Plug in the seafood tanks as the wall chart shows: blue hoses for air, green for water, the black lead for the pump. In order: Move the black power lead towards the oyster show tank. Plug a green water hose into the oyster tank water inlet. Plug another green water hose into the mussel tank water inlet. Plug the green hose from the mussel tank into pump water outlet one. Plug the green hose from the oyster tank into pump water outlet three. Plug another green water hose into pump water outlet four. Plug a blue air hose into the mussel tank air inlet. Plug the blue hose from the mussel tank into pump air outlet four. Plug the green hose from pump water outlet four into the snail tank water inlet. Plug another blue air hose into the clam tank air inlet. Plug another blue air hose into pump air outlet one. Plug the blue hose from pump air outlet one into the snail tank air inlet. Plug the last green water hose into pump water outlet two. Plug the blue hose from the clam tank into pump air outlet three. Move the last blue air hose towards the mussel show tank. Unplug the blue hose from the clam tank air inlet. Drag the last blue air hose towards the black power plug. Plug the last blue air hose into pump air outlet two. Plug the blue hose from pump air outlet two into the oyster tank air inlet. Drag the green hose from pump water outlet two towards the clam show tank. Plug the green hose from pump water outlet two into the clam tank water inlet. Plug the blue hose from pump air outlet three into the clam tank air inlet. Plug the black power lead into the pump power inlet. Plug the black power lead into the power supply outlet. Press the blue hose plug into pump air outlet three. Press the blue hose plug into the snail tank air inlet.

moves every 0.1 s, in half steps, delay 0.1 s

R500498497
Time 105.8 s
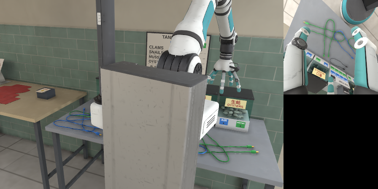C520 R611591535500600500420500559158t500410647i585472647m553573647r447573647l415472647e562475463

R502494488500508500500t500504500i496501500m498497500r502497500l504501500
R506490474500518500500t500507500i493502500m496494500r504494500l507502500
R513480451500538500500t500510500i491503500m494492500r506492500l509503500
R519472427500558500500t500510500i491503500m494492500r506492500l509503500
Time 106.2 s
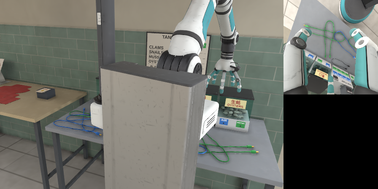C520 R611590532500600500426500567152t500416647i580474647m549568647r451568647l420474647e561474462

R524464413500570500500t500508500i490503500m494492500r506492500l510503500
R524464403500576500500t500506500i490503500m494492500r506492500l510503500
R523464404500578500500t500505500i490504500m494491500r506491500l510504500
R523466410500574500500t500506500i490504500m494491500r506491500l510504500
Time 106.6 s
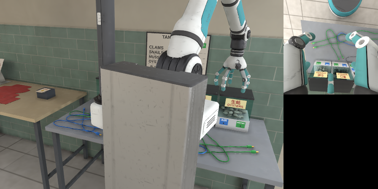C520 R616583513500600500471500596128t500426647i568478647m542558647r458558647l432478647e559466450

R519472427499560502500t500507500i490504500m494491500r506491500l510504500
R512480448499540502500t500507500i490503500m493491500r507491500l510503500
R506488471500522500500t500508500i489503500m493491500r507491500l511503500
Rt500508500i489503500m493491500r507491500l511503500
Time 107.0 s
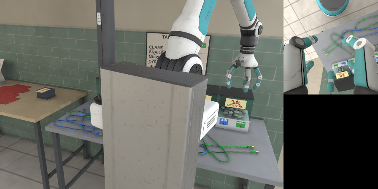C520 R620577499500600501511499599105t500435647i556482647m534547647r466547647l444482647e556462440

R500498497t500509500i489504500m493491500r507491500l511504500
Rt500508500i489504500m493491500r507491500l511504500
Rt500509500i489504500m493490500r507490500l511504500
Rt500510500i489504500m493490500r507490500l511504500
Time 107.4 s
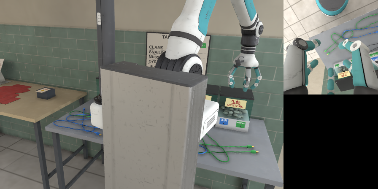C520 R620577499500600501513499599083t500444647i544486647m527538647r473538647l456486647e556461440

Rt500511500i494502500m497495500r503495500l506502500
R500496494t500511499i495501499m497496499r503496499l505501499
Rt500511499
Rt500506500
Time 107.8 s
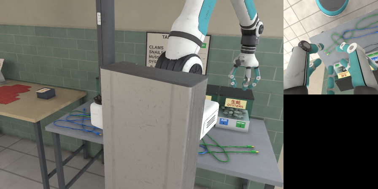C520 R620577499500600501512499599059t500459647i534489647m521529647r479529647l466489647e556461439

Rt500505500m499499500r501499500
Rt500503499i494502498m497495498r504495498l506502498
Rt500501500i499500500m500499500r500499500l501500500
R500504497t500505498i494502498m496494498r504494498l506502498
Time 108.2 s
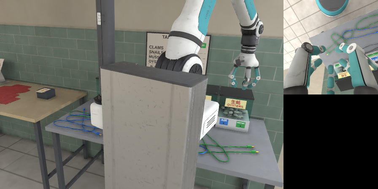C520 R620577498500600501512499599050t500465646i531490645m519526646r481526646l469490645e555461439

R500512497t500514495i484506493m489486493r510486493l516506493e502514501
R500520497t500501500i499501500m499499500r501499500l501501500e500524500
R498526496t500495502i507498503m505507503r495507503l493498503e498532499
R500534497e500538500
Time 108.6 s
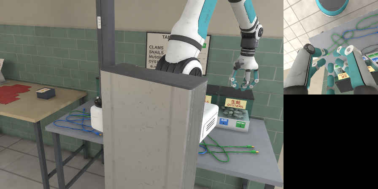C520 R620581498500600501512499599035t500472644i524493643m514519643r486519643l476493643e556464439

R500544497r496506502e503544503
R500550497e505544504
R500546497e503542503
R500540497e502542501
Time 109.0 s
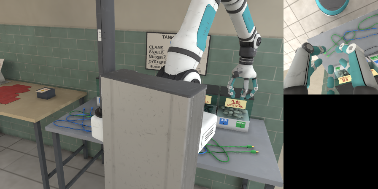C520 R620591498500600501512500599052t500466646i532490646m520528647r480527646l468490646e556473440

R498540496e502542501
R498538496e500540500
R500538497e502540501
R500536497e502540501
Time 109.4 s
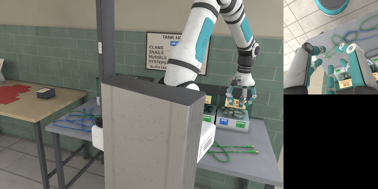C520 R620600498500600501512499599052t500466646i532490646m520528647r480527646l468490646e556482440

R500536497e500540500
R500538497e502542501
R500538497e502542501
R500540497e502542501
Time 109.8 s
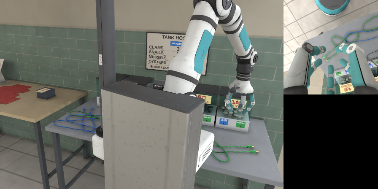C520 R620609498500600501512500599052t500466646i532490646m520528647r480527646l468490646e556490440

R500538497e502542501
R498538499e500542500
R498538499e500542500
R500542497e502542501
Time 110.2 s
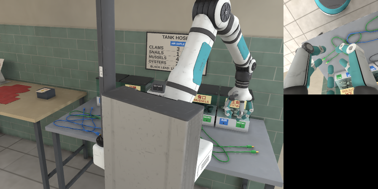C520 R620618498500600501512499599052t500466646i532490646m520528647r480527646l468490646e556499440

R500540497e502542501
R500538497e502542501
R500538497e502542501
R500540497e502542501
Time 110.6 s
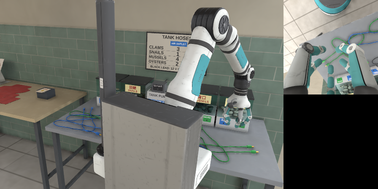C520 R620627498500600501512500599052t500466646i532490646m520528647r480527646l468490646e556509440

R500538497e502542501
R500538497e502542501
R500538497e502542501
R498540499e502542501
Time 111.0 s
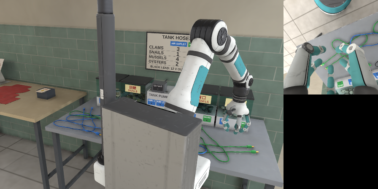C520 R620636498500600501512500599052t500466646i532490646m520528647r480527646l468490646e556517440

R498540499e502542501
R500538497e502542501
R500534497e498540499
R500526497e497538497
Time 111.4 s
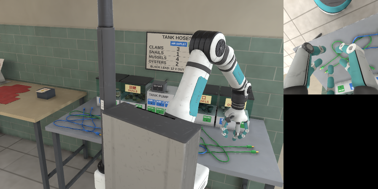C520 R620644498500600500512500599052t500466646i532490646m520528647r480527646l468490646e556526440

R500518497e497528497
R501510498e500516500
hold
hold
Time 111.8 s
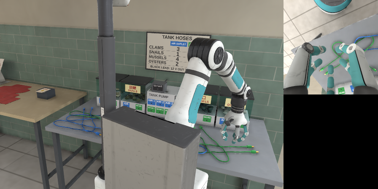C520 R620648498500600501512499599052t500466646i532490646m520528647r480527646l468490646e555532439

hold
hold
B502502501
B508507505
B516515512
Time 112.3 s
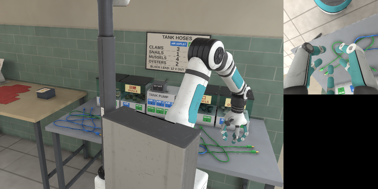C520 R620648499500600501512499599052t500466646i532490646m520528647r480527646l468490646e555533440

R497500503 B525524519
B533531524
B539537528
B543542531
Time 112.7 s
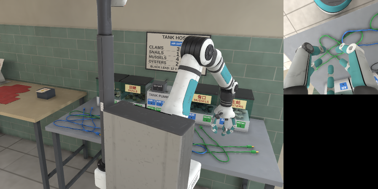C520 R611648521500600501506499600052t500466646i532490646m520528647r480527646l468490646e552532455

B545544533
B545544534
B544543533
B541541531
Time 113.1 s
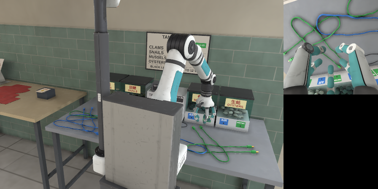C520 R597648553500600500497500600052t500466646i532490646m520528647r480527646l468490646e542532485

B537536527
B530529522
B523521517
R502498494500502500500 B514513511
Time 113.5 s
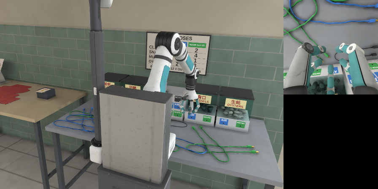C520 R579648583500600500488500599052t500466646i532490646m520528647r480527646l468490646e532532508

hold
hold
hold
hold
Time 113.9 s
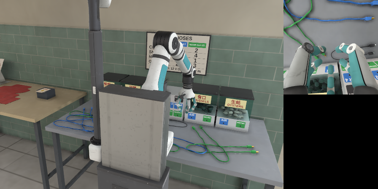C520 R577648586500600500488500599052t500466646i532490646m520528647r480527646l468490646e529532513

hold
hold
hold
R501500498
R503512505t500503500i497501500m498497500r502497500l503501500
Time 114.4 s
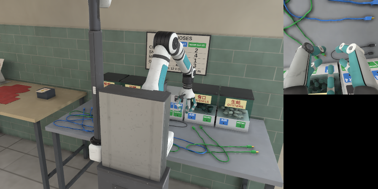C520 R577648587500600500488500599052t500466646i532490646m520528647r480527646l468490646e529533514

R507528514t500504500i495501500m497496500r503496500l505501500
R514552524t500504500m497496500
R519572534t500504500i495501500m497496500r503496500l505501500
R521582541t500504500i495502500m497496500r503496500l505502500
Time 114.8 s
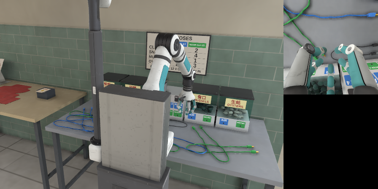C520 R578655590500600500488500599044t500470646i528491647m518524647r482524647l472491647e533536519

R520578538t500504500
R514558527501498498500t500504498i493502497m496494497r504494497l507502497
R510536516t500514493i480507489m487482489r513483489l520506489
R505516507t500499501i499500500m500499500r500499500l501500500
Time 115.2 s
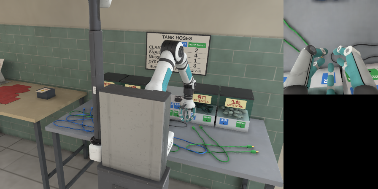C520 R582671598500600499487501599034t500475646i523493646m515520646r486520646l477493646e540545531

Rt500505499i493502497m495494497r504494497l507503497
Rt500494504i511496506m507509506r493509506l489497506
hold
R500500500502502501500t500497503i507498504m504505504r496505504l493498504
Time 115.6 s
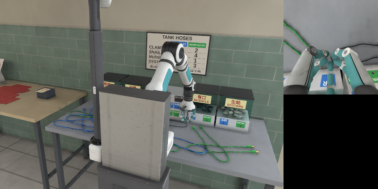C520 R583674600500600500487500599019t500480644i515495643m510513643r490513643l485495643e541546533

R503508505502514501500t500500501l498499501
R507518514500528500500
R511532525500546500500
R511542530500556500500
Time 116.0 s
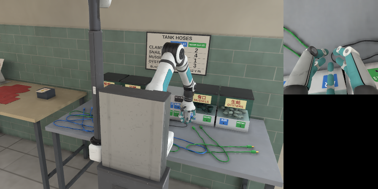C520 R584676601500600500498500600030t500477647i522493647m514518647r486519647l478493647e542548534

R509544523500544500500
R505538512502524501500
R502526504502510501500
R501516498
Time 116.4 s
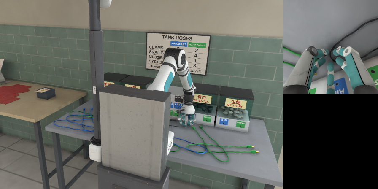C520 R586685607500600500529500596030t500477647i522493647m514518647r486519647l478493647e545555541

hold
Rm500501500
Ri499500500
Rr500501500
Rt500502500i498501500m498499500r502499500l502501500
R500504497t500505500i495502500m496496500r503496500l505502500
Rt500505500i495502500r503496500
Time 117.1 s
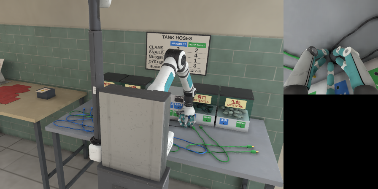C520 R586687607499600500530500595029t500477647i522493647m513518647r486518647l478493647e546557542

Rt500505500i495502500m497495500r503496500l505501500
Rt500505500i495502500m497495500r503496500l505501500
Rt500505500i495502500m497495500r503496500l505501500
R500504497500500500500t500505500i495502500m497495500r503496500l505502500
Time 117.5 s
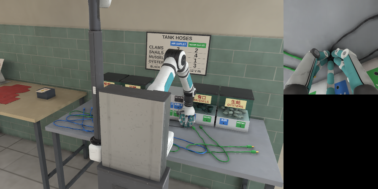C520 R586687607499600501530500595017t500484647i516495647m509513647r490514647l484495647e546557542

Rt500506500i494502500m497495500r504495500l505502500
R498498496t500506500i494502500m496495500l505502500
R497490495t500507499i493502500m495494501r504494499l506502499
R494474492t500508498i491503500m495493500r506492500l507502501
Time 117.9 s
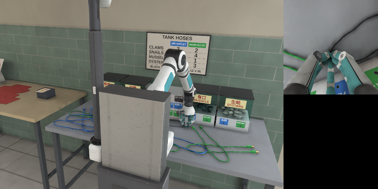C520 R586686607500600501530500595009t500487648i511496648m507509648r492511648l488496647e546556541

R491452492t500509498i490503499m495492498r506492500l508502501
R485434490t500510499i490503497m495491497r507490498l510503499
R482420487t500511498i490503496r507490496l510503497
R477412486t500509496i493502497m496494497r506493496l507502497
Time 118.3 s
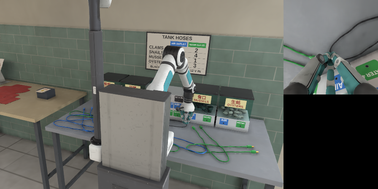C520 R584677606500600501530499595005t500490651i510497652m505508651r493509652l490497652e543551537

R475406487t500506495i493502497
R474406484m496494497r505493497
R477406481r504494497
R481406476t500508495i491503496m494491496r505492496l509504496
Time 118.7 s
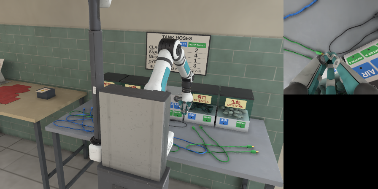C520 R578658603500600501530499595005t500489650i509497652m506508652r494508652l491497652e535541527

R482406475i492503496m495492496l508503496
R483406473m494491496l509503496
R483408473i492503496m494491496r506490495
R485412474l508504496
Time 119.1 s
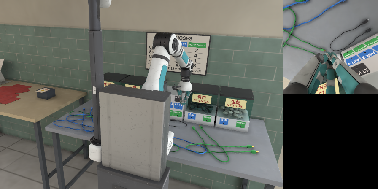C520 R574637598500600501530499595005t500489650i508497651m505508651r493509652l492497651e528533516

R486420476m494491495
R490440481m494491495r507490494
R495462488m494491495l507504496
R498482493t500507496i494504497r508490495
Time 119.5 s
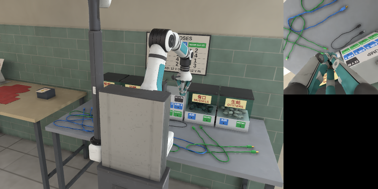C520 R571620593500600501530499595005t500489650i508497651m504508651r492509652l492498651e523529507

Rm494492496
Rt500507495m494492495
Ri493505496m493491494r509488493l507504496
Rl507505496
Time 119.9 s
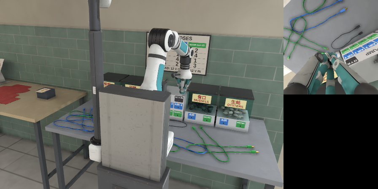C520 R571618593499600500530500595005t500489649i508497651m503507651r492509653l493498650e523529506

R504514501t500505496i496504497m494493496r507490495l505504497
R511540509t500497498i505502499m498500499r502498497l497501499
R520574517t500489498i515499497m504507497r495507497l488498497
R528604523t500488498i517498495m506510496r493510496l485498496
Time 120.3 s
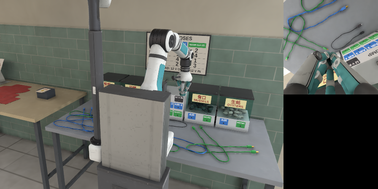C520 R572624594499600500530500595008t500486648i509497651m502507650r490510652l492497651e524530509

R531620526t500492499r496506495l487498497
R532622527i508497499r498504497
R532620527i502498500m504504500l497498500
R532620527t500501500i499499500r501501499
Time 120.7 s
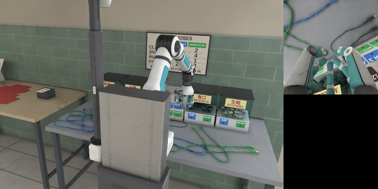C520 R579651600499600500530501595026t500476646i524495646m508516646r486517647l479496647e533537522

R528618526m502501500r501500500l500499500
R523610522t500502500i498500500m502500500
R517594517
R511578509
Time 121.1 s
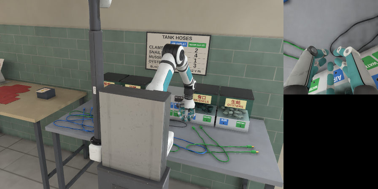C520 R584676606499600500530501595026t500478646i522494646m510517646r487517647l479494647e542549536

R505556504i499500500m501500500l501499500
R503532500t500499500i500499500r501500500
R501514498t500502500i497500500m498497500r503497500l504501500
Rt500504500i495501500m498496500r504496500l505501500
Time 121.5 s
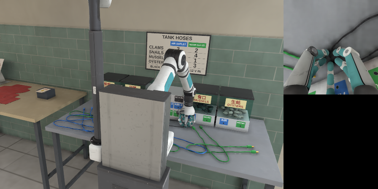C520 R586687607499600500530500595026t500478646i521494646m511517646r487517647l480494647e546557542

Rr503496500l505502500
Rt500504500i495501500m498496500r503496500l505502500
Rt500504500i495501500m498496500r503496500l505502500
Rt500504500i495501500m497496500r503496500l505501500
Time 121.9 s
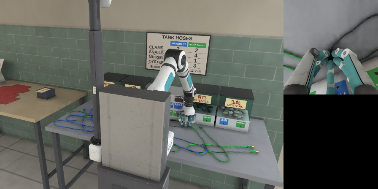C520 R586687607500600501530499595015t500483646i516495647m509512647r491512647l486496647e546557542

Rt500504500i495502500m497496500r503496500l505501500
Rt500504500i495502500m497496500r504496500l505502500
Rt500505500i495502500m497495500r504495499l506502500
Rt500505500i494502499m495494501r505493501l507503501
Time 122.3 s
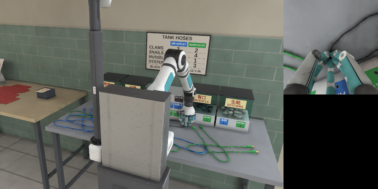C520 R586687607500600501530499595008t500487647i512496648m507509648r493509648l490496648e546557542

Rt500506499i492503501m495493500r505493500l508503500
Rt500507499i491503500m494492498r506492498l509503498
Rt500509498i490504498r506492497
Rt500510497i491504496m494492496l509504496
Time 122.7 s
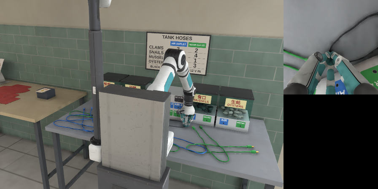C520 R586686607500600501530499595005t500488649i509496651m506508651r494508651l492496651e546556541

Rt500512498i491504496
Rt500519493i481507490m488484490r512484490l519507490
Rt500531477i457514468m473464468r526464468l542514468
Rt500543460i443518440m465451440r535451439l556518440
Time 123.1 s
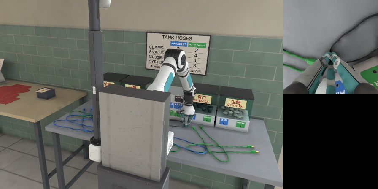C520 R586686607500600501530500595004t500491651i509498651m506508652r494508652l491498651e546556541

Rt500544456i443518433m464449432r536449431l557517433
Rt500544458
hold
hold
R497498497
